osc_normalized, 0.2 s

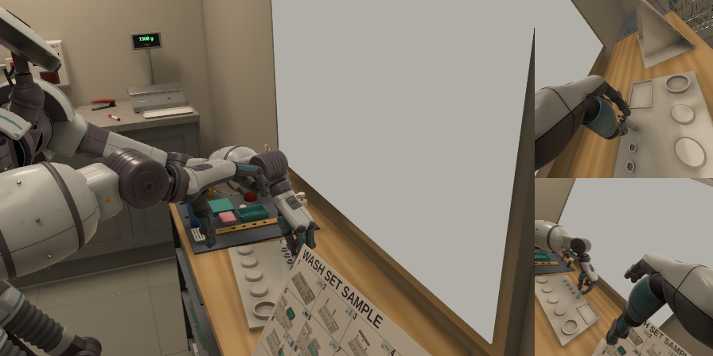R 568 -373 349, 39 25 -88, 75 46 47, 119, tips 21 -14 152, 30 130 154, 6 130 155. L 749 -119 84, 1 -3 -100, -51 86 -3, 3, tips 11 -42 154, 34 -76 155, 9 -55 87. Base. Camera 488 -1261 762, 16 92 -36, 98 -19 -5

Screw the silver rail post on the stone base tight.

[0.000, 0.000, 0.000, 0.000, 0.000, 0.000, -1.00, 0.000, 0.000, 0.000, 0.000, 0.000, 0.000, 0.000, 0.000, 0.000, 0.000, 0.000, 0.000, 0.000, 0.000, 0.000, 0.86, 0.039, -0.005, -0.005, -0.029, 0.009, 0.000, 0.000, 0.000, 0.000, 0.000, 0.000, 0.000]
